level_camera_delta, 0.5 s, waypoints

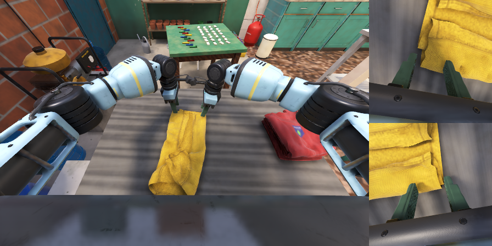R 92 454 406, -16 99 -3, 10 4 99, 44. L -43 450 425, 15 99 -6, -10 -5 -99, 45. Base. Head 0 54. Camera 503, 0 81 59, 100 0 0

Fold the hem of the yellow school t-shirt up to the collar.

R500526501498500502500 L504529502498499498500 B500500500 E500499
